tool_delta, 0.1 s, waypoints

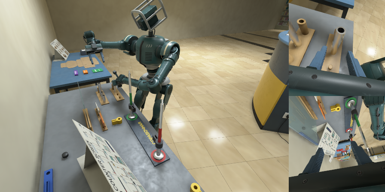R -323 320 988, 34 71 -61, 88 -2 47, 66. L -257 601 1194, -38 57 72, 88 -1 47, 48. Base. Camera 721, 0 52 85, 100 0 0

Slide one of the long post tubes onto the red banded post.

R501500500501501500500 L500499541499499500500 B500500500
